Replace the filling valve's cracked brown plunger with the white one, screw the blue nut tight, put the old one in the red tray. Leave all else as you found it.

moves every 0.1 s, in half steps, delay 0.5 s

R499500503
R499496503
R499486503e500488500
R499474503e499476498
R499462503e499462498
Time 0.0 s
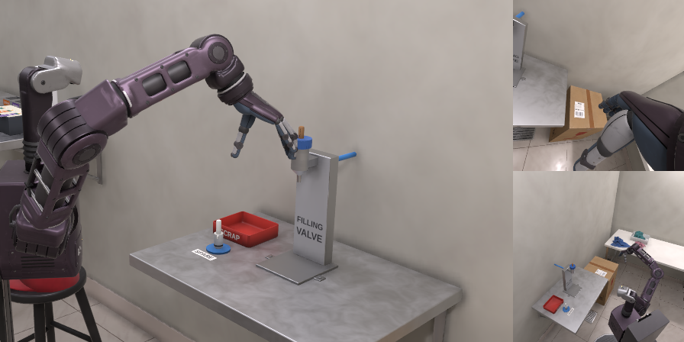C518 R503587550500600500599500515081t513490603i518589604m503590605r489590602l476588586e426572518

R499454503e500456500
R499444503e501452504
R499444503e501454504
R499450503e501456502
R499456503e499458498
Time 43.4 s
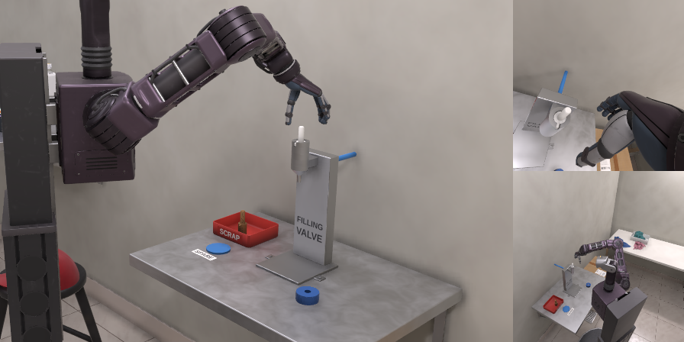C518 R531594647502600500595498530071t513497605i518581606m503581606r489580603l477581589e490538579

R501630478500490500500e525594474
R501630478502490499500e520592478
R501628478500488500500
R499628479500488500500e510588486
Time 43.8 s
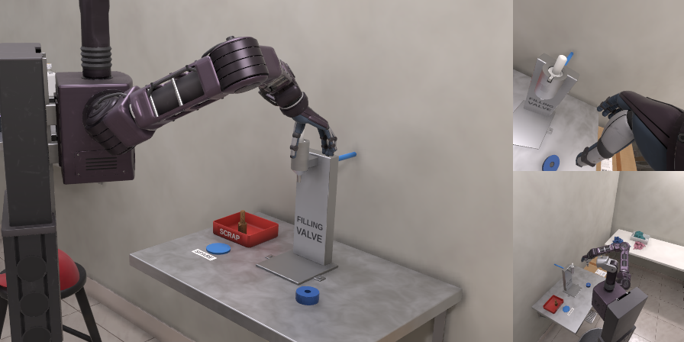C518 R532612632500600500591500543071t513497605i518581606m503581606r489582602l477582589e491549560

R500624481500488500500e503596484
R500618481501490497500e501584491
R500604483501490497500
R499584485500492500500e494562496
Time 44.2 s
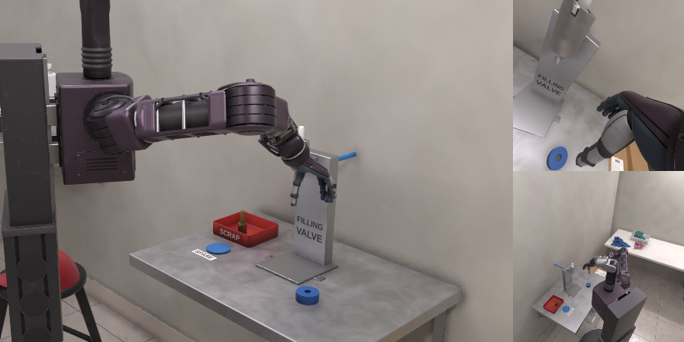C518 R533639627500600500587500550071t513497605i518581606m503581606r489582602l477582589e497568555

R499566490500494500500
R499546492
R499530496499498498500
R499516498
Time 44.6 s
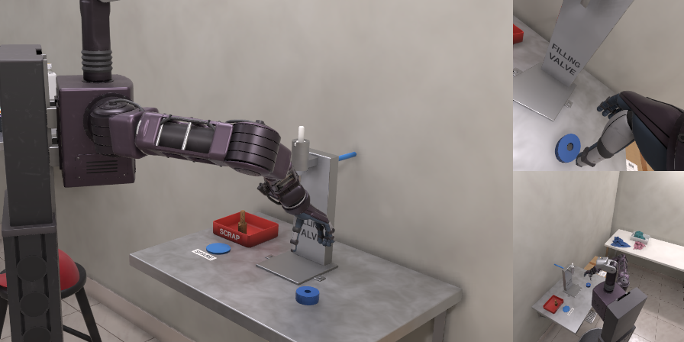C518 R533665623500600500582500557071t513497605i518581606m503581606r489582602l477582589e498586553

R498506501
hold
hold
hold
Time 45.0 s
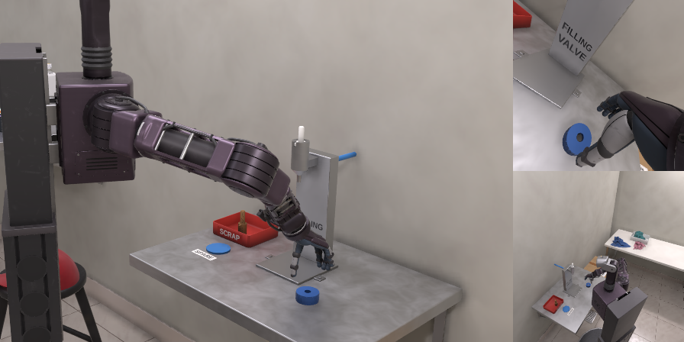C518 R534677621500600500580500560071t513497605i518581606m503581606r489582602l477582589e497596553

hold
R500520500t500503501i500498501m500499500r500498500l500499501
R500542500t500517501i500491501m501495500
R498556501t500506501i500497501m500498500
R499552503500498500500t501520500i499491501m500495500
R498542501t500491499i500505499m500501500
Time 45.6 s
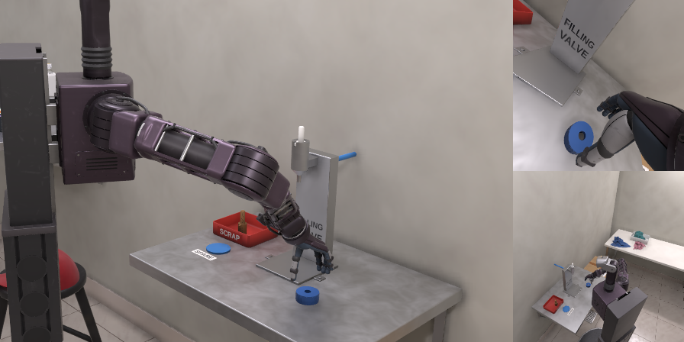C518 R534679621500600500580500560071t513497605i518581606m503581606r489582602l477582589e497598553

R498532501t500505500i500498500m500497500
R498518501t499486498i500506498m500503500
Rt500492498i500503499
hold
